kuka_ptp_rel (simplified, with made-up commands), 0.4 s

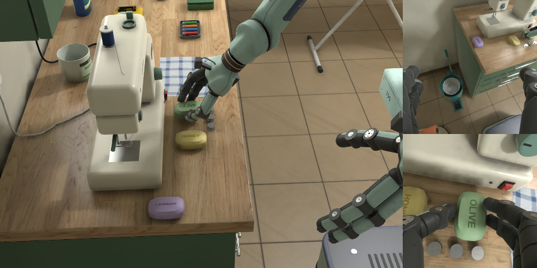R joints -35 47 -33 109 59 -8 38, 727 -155 40, 61 -6 -79, 7 -99 12, 42, tips 0 -32 176, 15 30 177, -15 36 179. L joints -7 -20 -25 133 12 29 24, 478 342 284, 69 -29 -66, -31 -95 9, 152, tips 0 92 177, 15 -91 178, -15 -91 178. Torso joints 539. Camera 702 876 891, 0 -73 -68, -100 3 -3

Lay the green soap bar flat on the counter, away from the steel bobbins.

R: PTP_REL {A1 6.49, A2 -5.84, A3 10.10, A4 1.50, A5 -10.57, A6 1.64, A7 -6.39}
R: GRIP(27.7)
R: SET_middle({middle_x 0.0, middle_y -1.4, middle_z 0.2})
L: PTP_REL {A1 -0.06, A2 0.07, A3 -0.12, A4 -0.04, A5 0.06, A6 0.00, A7 -0.08}
